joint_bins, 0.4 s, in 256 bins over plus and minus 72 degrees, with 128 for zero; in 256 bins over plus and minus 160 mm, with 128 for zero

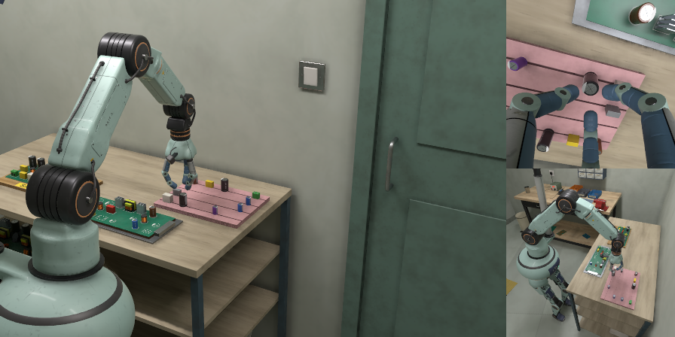R joints -8 38 90 -1 47 -66, 541 75 90, 0 0 -100, 26 97 0, 32, tips 0 -24 147, 21 12 147, -20 12 147. Torso joints 307. Base. Camera -924 -955 918, 81 43 -40, 47 -88 1

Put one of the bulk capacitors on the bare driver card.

128 133 129 128 122 128 58 128 128 128 128 128 128 128 128 128 128 128 128 128
